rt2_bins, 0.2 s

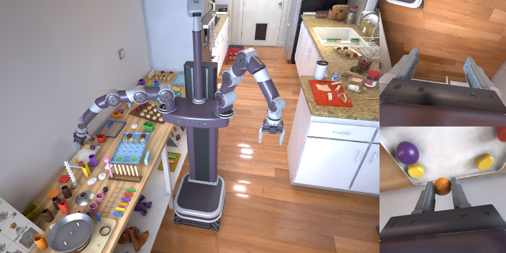R 281 -778 63, 0 -37 -93, 100 0 0, 35. L 297 456 293, 0 0 -100, 0 100 0, 94. Base. Camera 1411 318 1154, -79 -21 -58, -23 97 -5

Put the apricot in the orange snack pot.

0 96 131 148 130 128 128 165 128 128 128 128 128 128 0 128 128 128
